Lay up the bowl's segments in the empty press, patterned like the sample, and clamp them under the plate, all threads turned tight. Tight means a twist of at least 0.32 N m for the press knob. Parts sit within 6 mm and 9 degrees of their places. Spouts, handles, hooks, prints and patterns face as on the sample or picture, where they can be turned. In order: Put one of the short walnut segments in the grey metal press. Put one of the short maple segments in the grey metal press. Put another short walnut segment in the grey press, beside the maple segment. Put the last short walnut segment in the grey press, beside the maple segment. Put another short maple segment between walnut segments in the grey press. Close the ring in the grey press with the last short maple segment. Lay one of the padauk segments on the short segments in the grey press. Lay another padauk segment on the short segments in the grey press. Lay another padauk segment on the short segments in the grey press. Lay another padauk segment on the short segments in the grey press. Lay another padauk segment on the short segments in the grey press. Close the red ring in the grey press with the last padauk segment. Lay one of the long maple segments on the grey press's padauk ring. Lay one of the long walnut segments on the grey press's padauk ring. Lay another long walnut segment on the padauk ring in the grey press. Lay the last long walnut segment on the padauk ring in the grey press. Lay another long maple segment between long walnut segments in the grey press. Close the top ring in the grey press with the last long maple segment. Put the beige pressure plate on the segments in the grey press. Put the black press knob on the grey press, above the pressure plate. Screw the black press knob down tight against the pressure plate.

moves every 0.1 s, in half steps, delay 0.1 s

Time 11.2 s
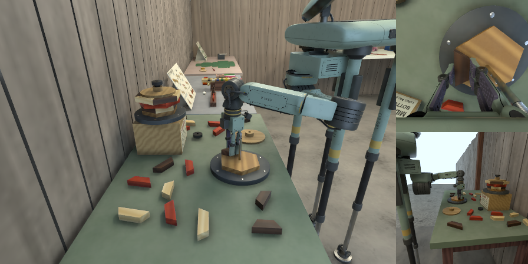C524 R527616465500600500543500410029e608567426

hold
hold
hold
R500500500500500500518
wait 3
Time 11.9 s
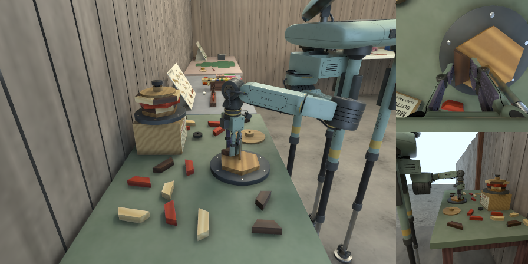C524 R527616465500600500543500410041e608567426

hold
hold
R500486500
R500462500
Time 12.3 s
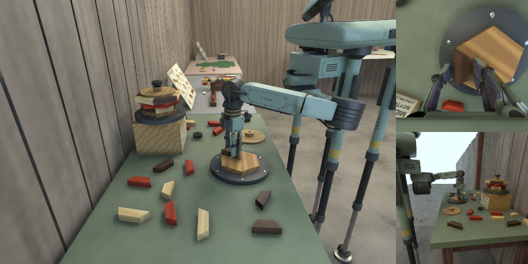C524 R527615465500600500543500410047e608567426

R483456493500494500500
R452466482500480500500
R431484470500470500500
R421500459500466500500
